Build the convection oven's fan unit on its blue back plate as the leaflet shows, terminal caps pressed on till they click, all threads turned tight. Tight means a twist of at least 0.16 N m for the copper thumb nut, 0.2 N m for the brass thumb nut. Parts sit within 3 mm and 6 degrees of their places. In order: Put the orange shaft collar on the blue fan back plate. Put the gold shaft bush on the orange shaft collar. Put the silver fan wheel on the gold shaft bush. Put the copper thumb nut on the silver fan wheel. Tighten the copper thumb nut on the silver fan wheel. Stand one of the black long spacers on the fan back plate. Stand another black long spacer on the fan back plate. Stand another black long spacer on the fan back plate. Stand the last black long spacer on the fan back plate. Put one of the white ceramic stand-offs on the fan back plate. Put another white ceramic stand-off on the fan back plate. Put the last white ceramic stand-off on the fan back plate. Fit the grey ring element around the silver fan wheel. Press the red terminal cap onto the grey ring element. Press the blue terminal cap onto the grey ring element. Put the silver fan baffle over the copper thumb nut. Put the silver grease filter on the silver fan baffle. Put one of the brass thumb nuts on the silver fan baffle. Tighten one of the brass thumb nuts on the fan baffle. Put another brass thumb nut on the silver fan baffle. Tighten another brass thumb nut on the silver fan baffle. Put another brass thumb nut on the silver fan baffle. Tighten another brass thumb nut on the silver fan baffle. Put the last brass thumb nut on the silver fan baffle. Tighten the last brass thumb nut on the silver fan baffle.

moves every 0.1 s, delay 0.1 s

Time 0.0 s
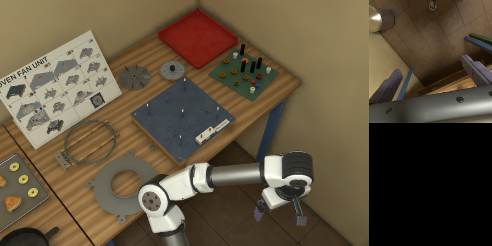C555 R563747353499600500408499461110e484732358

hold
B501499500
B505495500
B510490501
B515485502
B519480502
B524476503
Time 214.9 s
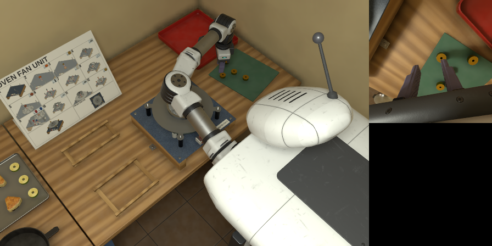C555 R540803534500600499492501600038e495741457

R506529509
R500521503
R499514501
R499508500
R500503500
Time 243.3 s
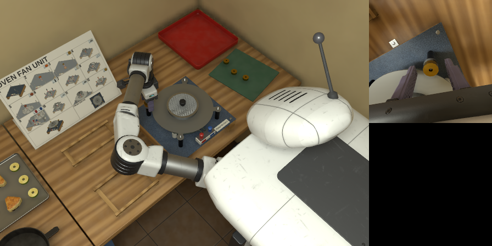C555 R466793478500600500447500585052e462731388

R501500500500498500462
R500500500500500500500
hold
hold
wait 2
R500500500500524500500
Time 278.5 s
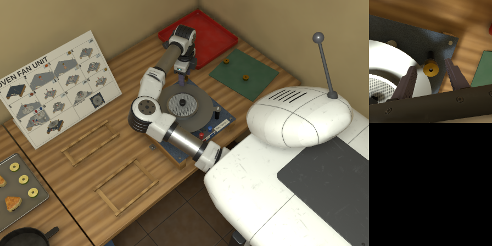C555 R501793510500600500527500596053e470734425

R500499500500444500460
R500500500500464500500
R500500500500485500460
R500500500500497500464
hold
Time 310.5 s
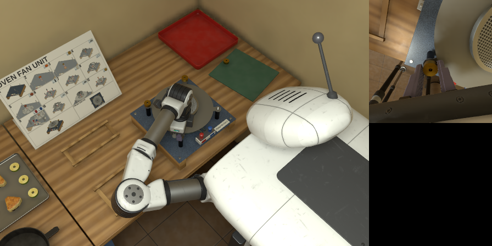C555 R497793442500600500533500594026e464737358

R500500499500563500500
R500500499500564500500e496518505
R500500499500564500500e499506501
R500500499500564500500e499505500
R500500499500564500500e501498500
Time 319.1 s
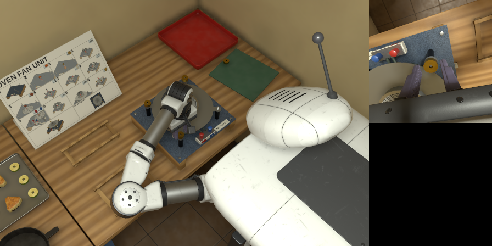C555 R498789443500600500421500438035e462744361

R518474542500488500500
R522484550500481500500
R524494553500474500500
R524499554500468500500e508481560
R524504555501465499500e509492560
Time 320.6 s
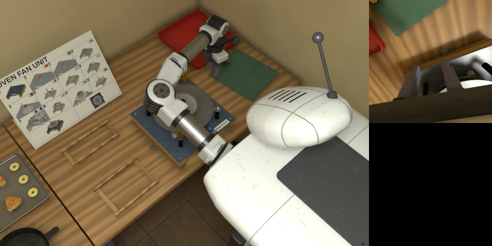C555 R531789518500600499558499419038e482733442

R521523551501464501500
R521524551501466501500
R521526550500468500500
R521528549500473500500
R519531546501480500500
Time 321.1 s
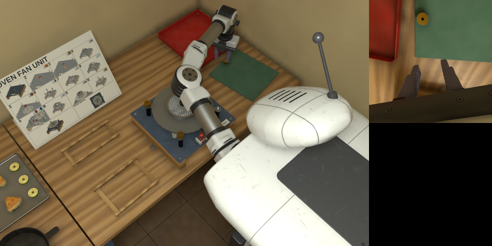C555 R543799544500600499594499467038e504740463

R515533536501488501500
R509533525501494501500
R504528513
R500521505
R499511501
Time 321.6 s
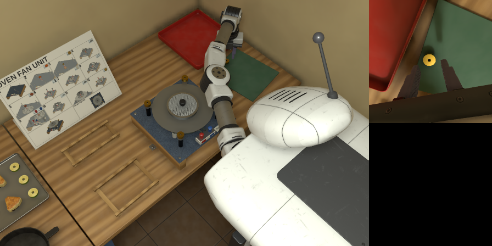C555 R550813560500600500599500487038e527753473

R499504499500500500500
hold
hold
R499507501
R499513501
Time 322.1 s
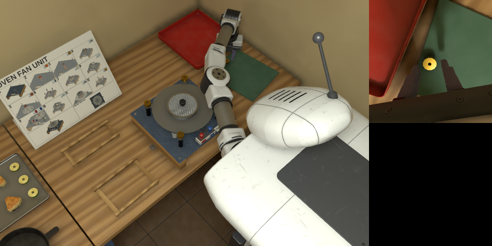C555 R550817561500600500599500487038e527754473

R500515500
R500512500
hold
R500503500
hold
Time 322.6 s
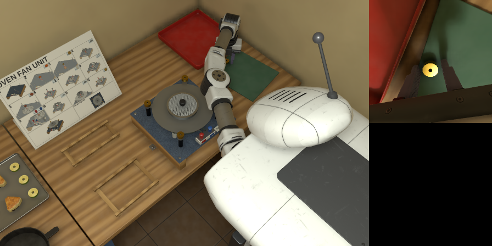C555 R549822561500600500599500487038e527757473

R500500500500500500461
hold
hold
hold
hold
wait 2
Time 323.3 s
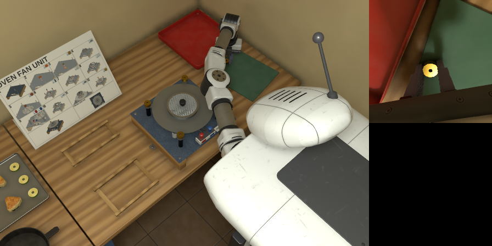C555 R549822561500600500599500487024e527757473

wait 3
R500491499
R499480496
R497469484500497500500
R494465470500492500500
R491465459500482500500
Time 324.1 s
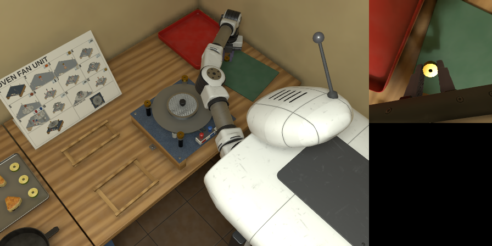C555 R549814557500600500600500490024e522752472

R491467453500473499500
R491470450499465499500
R491472448499460499500
R490473448499458500500
R490475447499458500500e465480464
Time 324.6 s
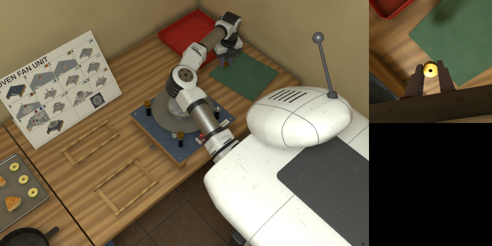C555 R544799532500600501590500543024e498735457

R490476447499457499500e465493466
R490478447499457499500e465500465
R490478446499457499500e469497464
R490479445499458500500e471501464
R489480445499458500500e474496460
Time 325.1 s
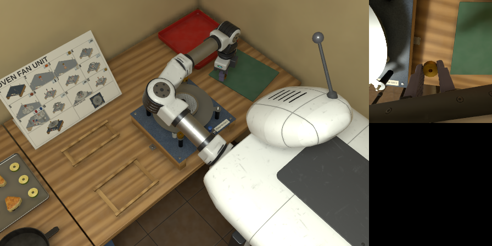C555 R539787505500600501537499593024e481729438

R489484445499460500500
R489487445499467499500
R491492448499475499500
R493504462499485499500
R496515477499493500500
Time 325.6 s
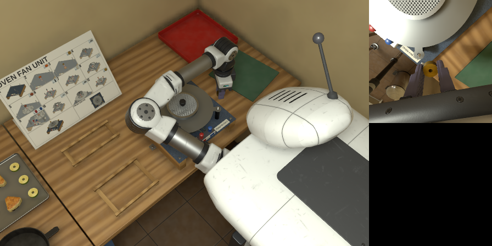C555 R534781478500600500481500598024e470724416

R498519490
R499515496
R500508499
hold
hold
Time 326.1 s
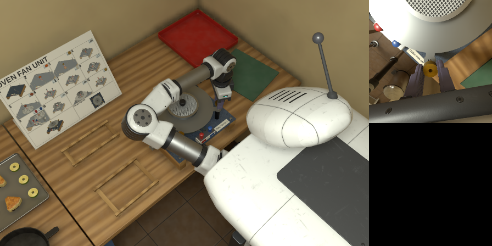C555 R533788474500600499478501597024e468725411

hold
R500501500
R500503500
R500505499
R500505500
R500505500e498505501
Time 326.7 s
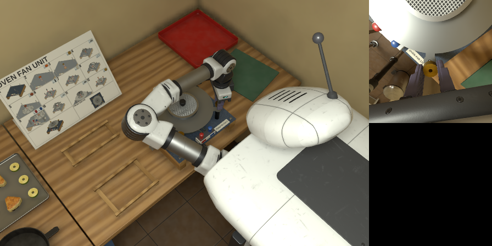C555 R533789474500600499478501597024e468725411

R500505500e498505501
R500505500e498504501
R500505500
R500505500
R500505500
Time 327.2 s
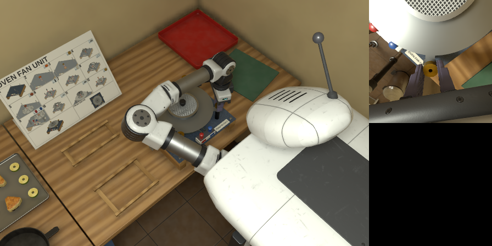C555 R533792474500600499478501597024e467727412

R500503500
hold
hold
R500501500501525500500
R500501500501550500500
R500501500500563500500e493526506
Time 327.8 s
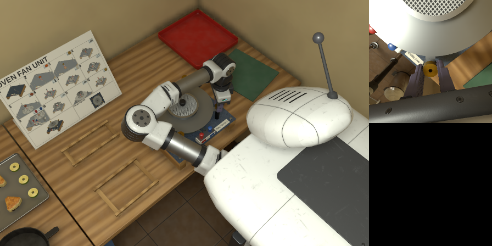C555 R533793474500600500489500599024e467729412

R500501500500564500500
R500501500500564500500
R500501500500564500500
R500501500500564500500e496525506
R500501500500565500500
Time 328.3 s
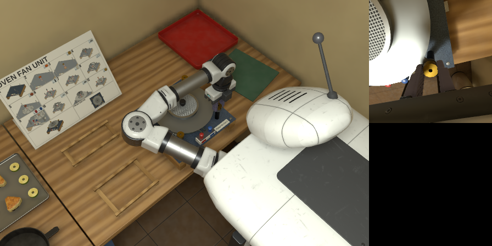C555 R533793474500600500584500554024e464740415

R500501500500565500500
R500501500501564500500e499506500
R499501500501564500500e499502498
R499501500500564500500
R499501500500564500500e500499499
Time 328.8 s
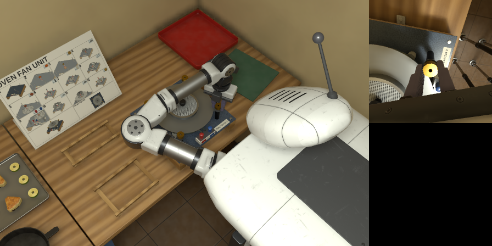C555 R533793474500600500585500447024e463747417

R499501500500564500500
R499500500500563501500e500498500
R499500500501563501500e500498499
R499500500501564500500
R499500500500564500500e500500500
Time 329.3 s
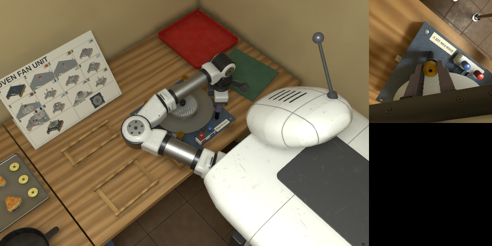C555 R533793474500600500490500401024e463747417

R499500500500564500500e500497499
R499500500501563500500
R499500500501564500500e500498498
R499500500500564500500
R499500500500564500500
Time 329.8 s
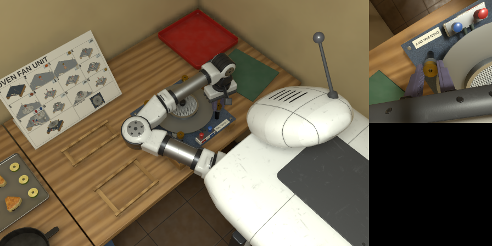C555 R533793474500600500410500456024e463748417

R499500500500555500529
R500500500500514500500
R500500500500468500500
R500500500500442500500e501478494
R500500500500436500500
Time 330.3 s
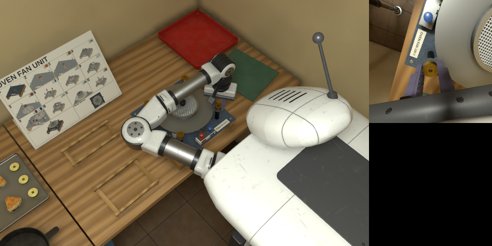C555 R533793474500600500401500513029e463750418

R500499500500436500500
R500500500500436500500
R500500500500437500500
R500500500500437500500
R500500500500436499500
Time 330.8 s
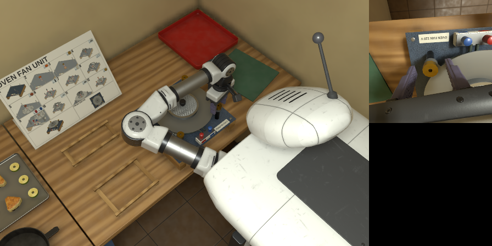C555 R533793474500600500446500416053e464738415

R500500501500436499500
R500500500500436499500e502492497
R500499500500437500500e501495498
R500500500500437500500e499504501
R499500500500436500500e501498500
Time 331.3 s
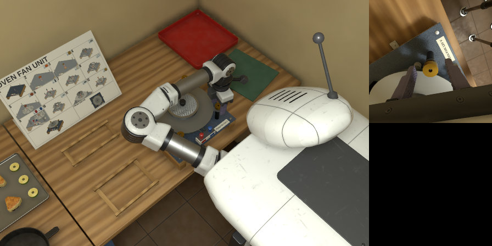C555 R533793474500600500552500415053e466730412

R500500500500436500500e499504501
R500500500500436500500
R501500500500437499500e500501500
R500500500500436500500e500498499
R500500500500436500500e499504502
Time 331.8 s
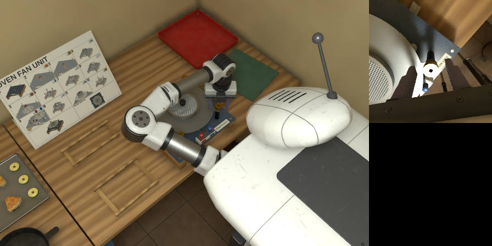C555 R533793474500600500600500510053e466730412

R500500500500436500500e501498500
R500500500500437500500e499502500
R500500500500437500460e500498499
R500500500500436499460e502493498
R500500500500440500460e500497499
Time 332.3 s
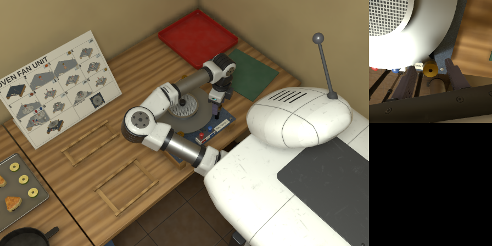C555 R533793474500600500534500594053e466730413

R500500500500461500500
R500500500500484500460
hold
hold
hold
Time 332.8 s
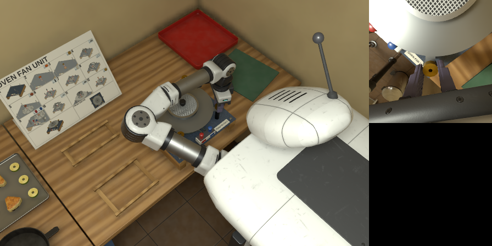C555 R533793474500600500477500597026e467729412

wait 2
R500500500500525500500e496513503
R500500500500550500500
R500500500500563500500
R499500500500564500500e496523506
R499500500500564500500
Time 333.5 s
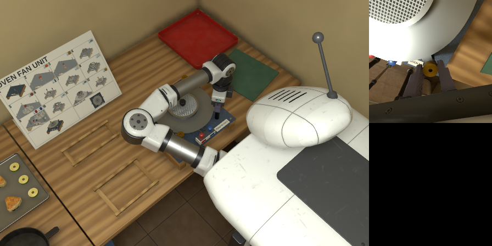C555 R533793474500600500521500598026e465735414

R499500500500563500500e497523506
R500500500500563500500
R500500500500564500500
R500500500501564500500e500507502
R499500500501564500500e500503500
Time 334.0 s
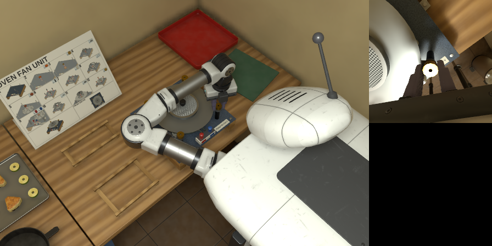C555 R533793474500600499599500512026e463746417

R499500500500564500500
R499500500500564501500e500499500
R500500500501564500500e500498499
R500500500500563500500e500499500
R500500500500563500500e500496499
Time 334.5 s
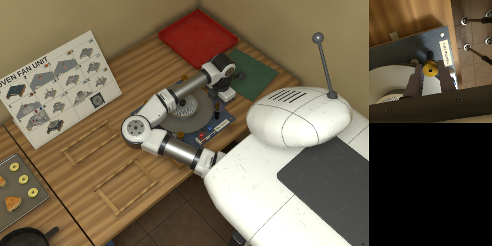C555 R533793474500600500563500422026e463747417

R499500500500564500500
R499500500501564500500e500503500
R500500500501564500500e501498500
R500500500501564500500
R500499500501564500500e500498499
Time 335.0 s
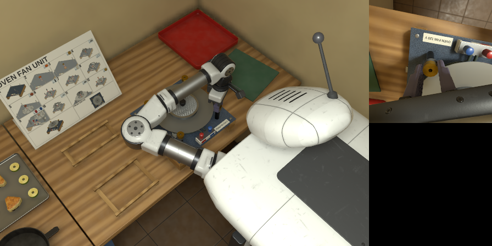C555 R533793474500600499447500415026e463747417

R499499500501564500500e500497498
R500499500501564500500e500498499
R499499500501564500500e500497498
R500499500500555500527
R499499500500514500500
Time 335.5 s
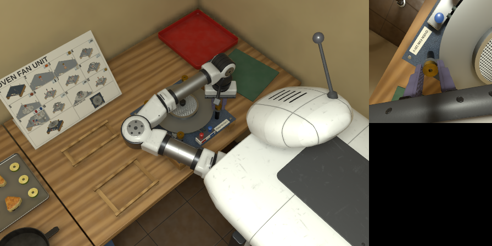C555 R533793474500600500401500511026e463747417

R500499500500468500500
R500500500500442500500
R501500500500437500500
R500500500500436500500
R500500500500436500500
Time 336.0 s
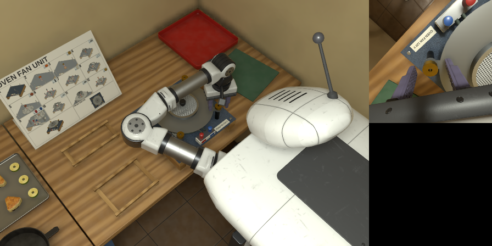C555 R533793474500600500405500469053e464741415

R500500500500436500500
R500500500500437500500
R500500500500437499500e503487496
R500500500500436499500e502492497
R500500500500436499500e500501499
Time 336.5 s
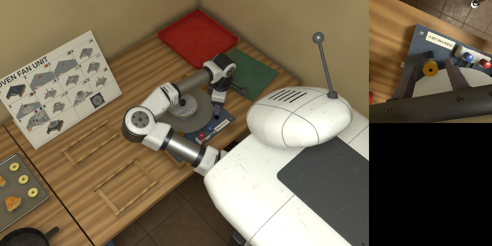C555 R533793474500600500487500401053e466731413

R500500500500436500500e500499499
R500500500500436500500e499503501
R500500500500436500500e500499500
R500500500500437500500e499502500
R500500500500437500500e500498499
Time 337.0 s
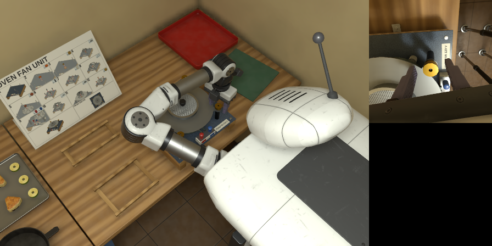C555 R533793474500600500584500446053e466731413

R500500500500436500500e499502500
R500500500500436500500e500498499
R500500500500436500500e499502500
R500500500500436500500e500499500
R500500500500437499500e499505501
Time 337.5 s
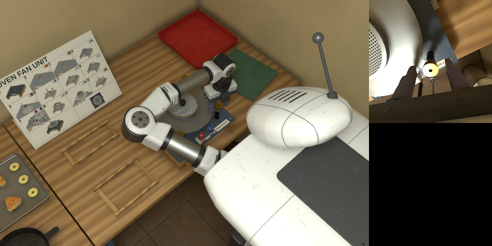C555 R533793474500600500585500552053e466730413

R500500500500437500460e500499500
R500500500500436500460
R500500500500440500460
R500499500500461500500
R500500500500484500460
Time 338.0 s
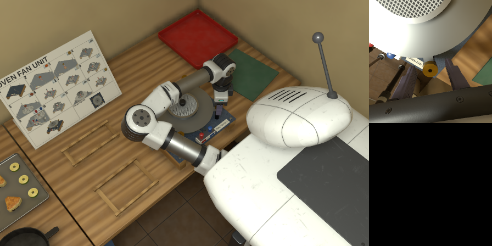C555 R533793474500600500491500600046e467726412

R500500500500497500468
hold
hold
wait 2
R500500500500525500500
R500501500500550500500e492524505
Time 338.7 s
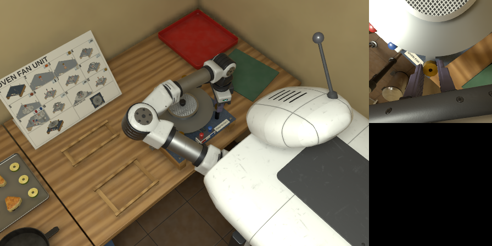C555 R533793474500600500479500598025e468724411

R500501500500563500500
R500501500500564500500
R500501500500564500500
R500501500500564500500e495526507
R500501500500564500500
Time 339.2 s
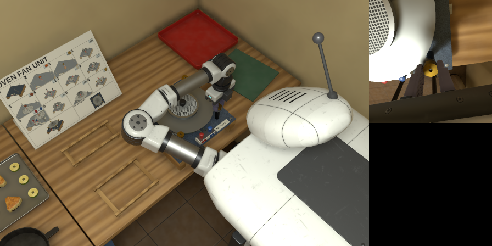C555 R533793474500600500578500563024e465736414

R500501500500563500500
R500501500500563500500
R500501500500564500500e499521506
R499501500500564500500e499510502
R499501500500564500500e500501500
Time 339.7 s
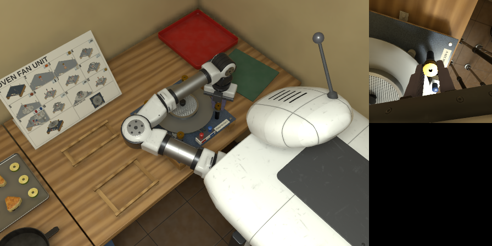C555 R533793474500600500590500457024e463747417

R499501500501564500500
R499501500501564500500e500498498
R499501500501563500500
R499501500501563501500e500501500
R499501500501564501500e500498499
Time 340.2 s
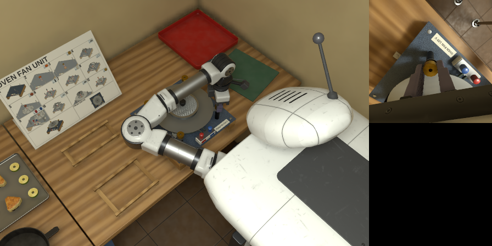C555 R533793474501600499501499400024e463748417

R499501500501564500500
R499501500501564500500e500497498
R499501500501564500500e500497498
R499501500501564500500
R499501500501563500500e500501499
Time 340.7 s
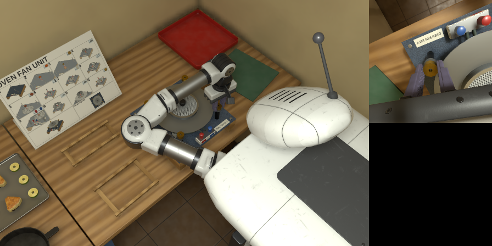C555 R533793474500600500410500457024e463747417

R499501500501563500500e500500499
R499501500501555500529
R499501500500514500500
R500501500500469500500
R500500500500442500500
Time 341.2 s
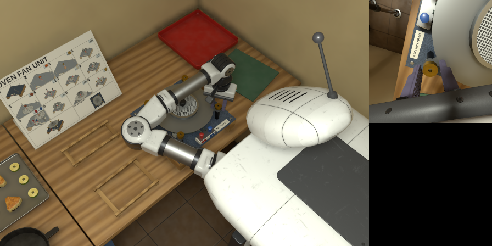C555 R533793474500600499403500522039e463749417

R500500500500437500500
R500500501500436500500
R500500501500436500500
R500499500500436500500
R500500499500437500500e505474492
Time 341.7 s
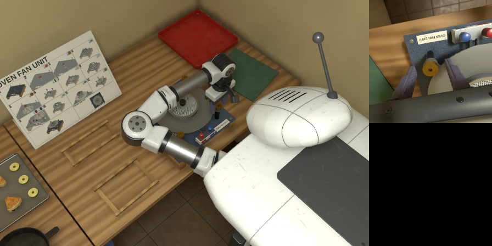C555 R533793474500600500428500430053e464739415

R500500500500437500500
R500500500500436500500e502489497
R500500500500436499500e501496498
R500500500500436499500e498504499
R500500500500436500500e500499499
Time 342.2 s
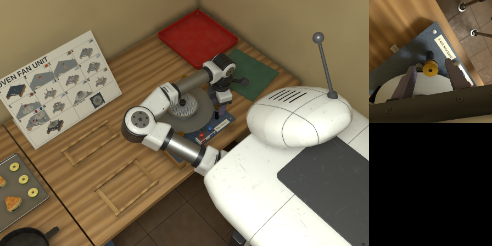C555 R533793474500600499542499409053e466730413

R501499500500437500500e499504502
R500500500500437500500e501498500
R500500500500436500500e500500500
R499500500500436500500e501497499
R500500500500436500500e500501500
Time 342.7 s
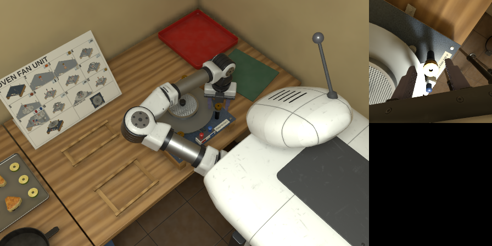C555 R533793474500600500599500488053e466730412

R500500500500436500500e500500500
R501500500500437500500e500501501
R500500500500437500500e500499500
R500501500500436500460e501496499
R500500500500436500460e503489497
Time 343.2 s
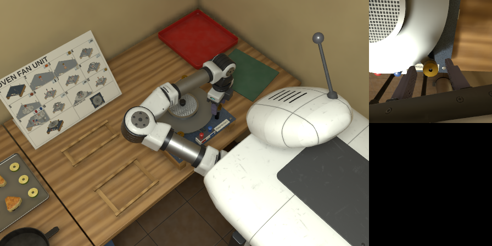C555 R533793474500600500545500590053e466730413

R500500500500440500460e503490498
R500500500500461500500
hold
R500500500500498500462
hold
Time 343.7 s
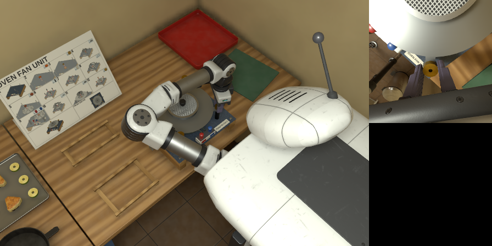C555 R533793474500600500478500598026e467727412

hold
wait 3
R500500500500525500500e496513503
R500500500500550500500
R500500500500562500500
R500500500500563500500e494525506
